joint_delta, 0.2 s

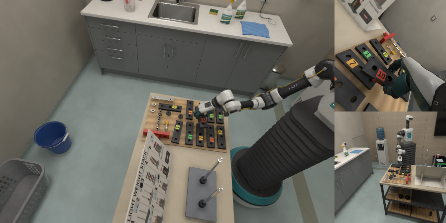R joints 20 16 87 0 -71 15, 543 -381 108, -2 -9 -100, 96 -29 1, 43, tips 15 19 124, 24 76 126, 7 77 125, -10 42 56, -22 42 51. Torso joints 410. Base. Camera 1075 124 1048, -28 -53 -80, -92 39 7

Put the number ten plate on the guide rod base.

R560457529438404518486t502530491i497482496m499483495r500500500l501499501 B500500500
